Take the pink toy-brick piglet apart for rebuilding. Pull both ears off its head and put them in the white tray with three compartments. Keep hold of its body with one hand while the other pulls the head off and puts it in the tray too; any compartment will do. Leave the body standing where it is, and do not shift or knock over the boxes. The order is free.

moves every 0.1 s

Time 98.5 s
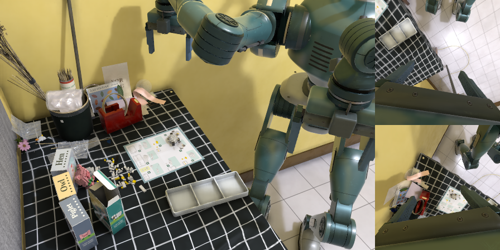C540 R487615472500600500593500463110e515570403 L562605355500600500593500463110e637560358

hold
R500498500 L500498500
R500494500e500494500 L500494500e500494500
R500488500e500488500 L500488500e500487500
R500483500e500483500 L500483500e500482500
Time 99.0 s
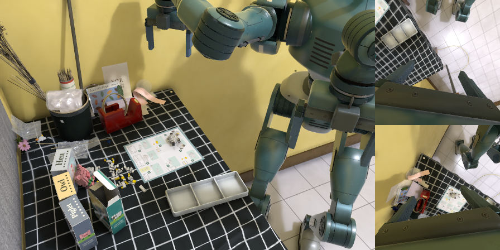C540 R487611472500600500593500463110e515567403 L562601355500600500593500463110e637557358

R500479500e500479500 L500478500e500480500
R500474500e500476501 L500473500e499477501
R500476500e500478500 L500477500e500478501
R500480500e500480500 L500480500e500480500
R500481500e500480500 L500481500e500481500
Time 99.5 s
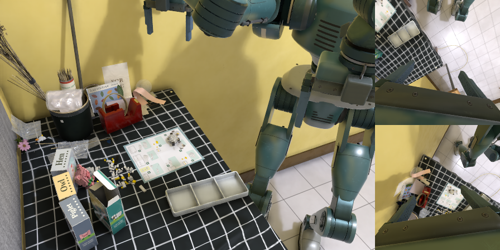C540 R487599472500600500593500463110e515555403 L562588355500600500593500463110e637545358

R500480500e500480500 L500480500e500481500
R500481500e500481500 L500481500e500480500
R500480500e500480500 L500481500e500480500
R500480500e500480500 L500480500e500480500
R500479500e500480500 L500479500e500480500
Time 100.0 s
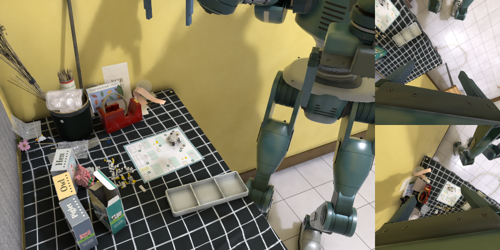C540 R487587472500600500593500463110e515544403 L562577355500600500593500463110e637534358

R500482500e500481500 L500481500e500481500
R500482500e500481500 L500482500e500481500
R500481500e500481500 L500481500e500481500
R500480500e500481500 L500481500e500481500
R500482500e500481500 L500482500e500481500
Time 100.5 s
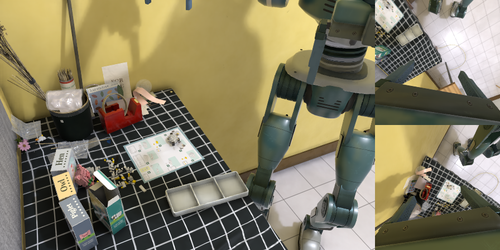C540 R487577472500600500593500463110e515533403 L562567355500600500593500463110e637524358

R500482500e500481500 L500482500e500481500
R500483500e500482500 L500482500e500482499
R500487500e499484499 L500487500e501484498
R500493500 L500494500e501490499
hold
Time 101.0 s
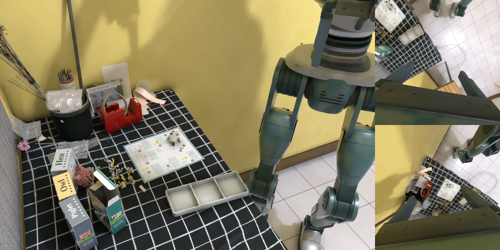C540 R487570472500600500593500463110e515525403 L562560355500600500593500463110e637515358

hold
L500498500
hold
hold
R496506491500503501460
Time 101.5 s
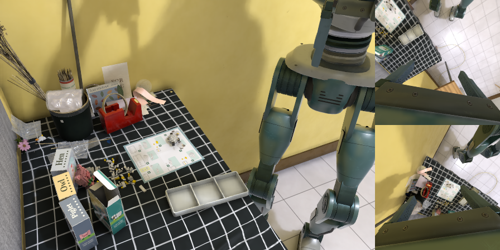C540 R487571472500600500593500462110e515525403 L562560355500600500593500463110e637515358

R492514480499507503460
R486522468499512506460
R481529458498516507460
R479533453497518508461
R479535452496518508500
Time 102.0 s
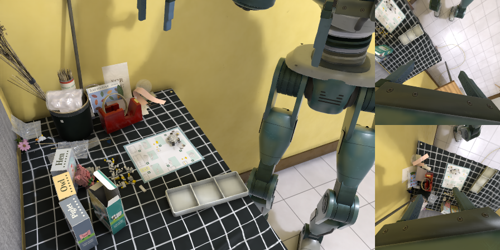C540 R478585452488599499579509439069e529539395 L562560355500600500593500463110e637515358

R479536452495518508500
R478536452495518508500
R477537453495517508500
R477538454494517508500e523518499
R476538454494516507500
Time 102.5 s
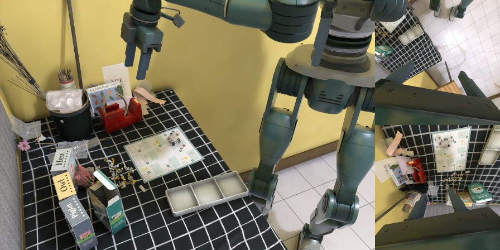C540 R465606427473596497553512416052e545552392 L562560355500600500593500463110e637515358

R476539455494516507500
R476540456493515507500
R475540457493515507500
R475541460493514507500
R474542462493513506500e490516505
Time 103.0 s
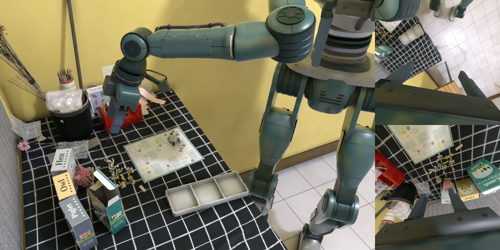C540 R452628404461592495526506404052e547563394 L562560355500600500593500463110e637515358

R474544465494511505500
R474543469495509505500
R479536479496506504500
R484527488497504502500
R489517494
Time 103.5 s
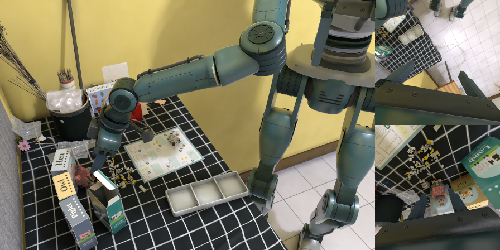C540 R441648392455589494513500401052e538573398 L562560355500600500593500463110e637515358

R493510497499500501500
R495505499
R497503500
hold
hold
R500500500
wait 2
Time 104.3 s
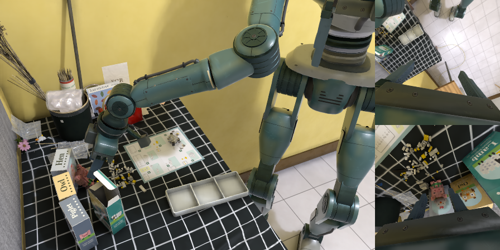C540 R440650392454589494513500401052e535575400 L562560355500600500593500463110e637515358

Re503510504
Re506522510
Re507527514
Re505527516
R500501500e503527518
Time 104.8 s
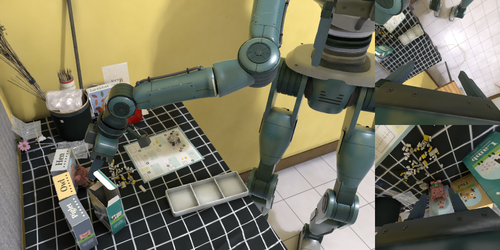C540 R440650392454589494513500401052e538585405 L562560355500600500593500463110e637515358

R500501501e501526519
Re499525521
Re497524522
R500500500500500500500e494522524
Re492520525
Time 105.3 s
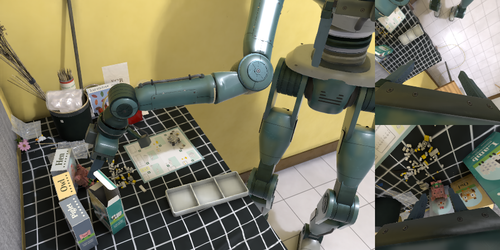C540 R439650392454589494513500401052e537599417 L562560355500600500593500463110e637515358

R500501501e490519526
Re488517526
R499500500500500500500e486514527
R499500500e484512527
Re483510527
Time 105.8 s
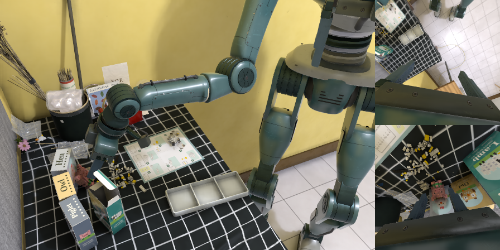C540 R439650392454589494513500401052e530607432 L562560355500600500593500463110e637515358

R500500501e484506524
Re490502514
hold
hold
hold
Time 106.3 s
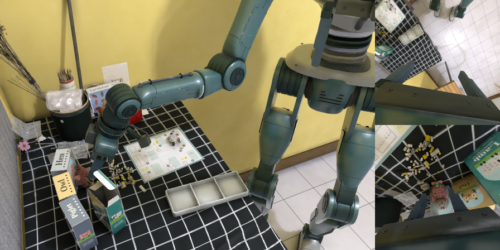C540 R439650392454589494513500401052e526609439 L562560355500600500593500463110e637515358

R495506499499500499500
R490513498499499498500
R488517498
R490517498
R493512498
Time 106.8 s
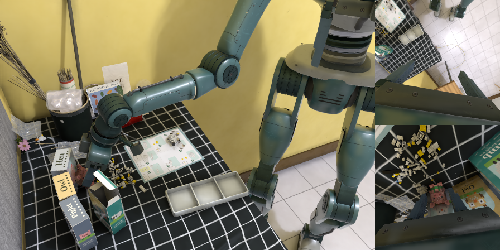C540 R435658391456589493514499401052e521606437 L562560355500600500593500463110e637515358

R496508499
R497505500
hold
R500501500
R500501499499500500460
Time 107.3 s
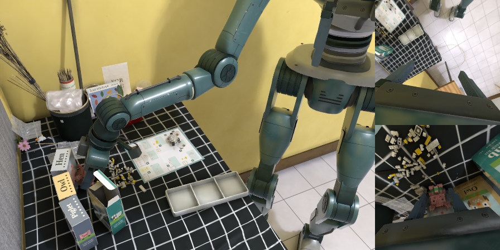C540 R434660391456589493514499401052e520605437 L562560355500600500593500463110e637515358

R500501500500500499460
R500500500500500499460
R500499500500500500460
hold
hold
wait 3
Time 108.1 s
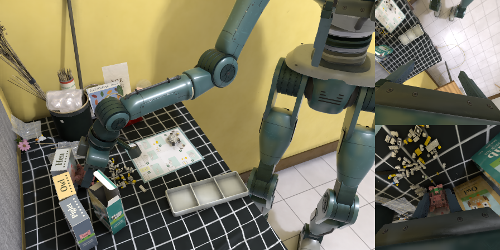C540 R434660391456590492514498401039e520605437 L562560355500600500593500463110e637515358

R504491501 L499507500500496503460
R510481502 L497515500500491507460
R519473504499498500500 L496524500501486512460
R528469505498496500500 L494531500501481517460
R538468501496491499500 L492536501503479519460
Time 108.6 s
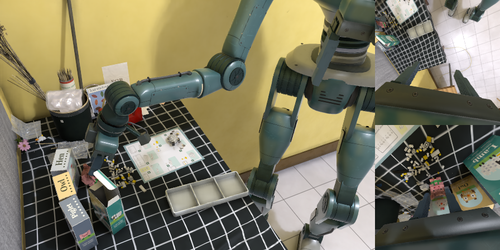C540 R442649392456589489517497402033e527610440 L560570355483599499597517483082e645520354

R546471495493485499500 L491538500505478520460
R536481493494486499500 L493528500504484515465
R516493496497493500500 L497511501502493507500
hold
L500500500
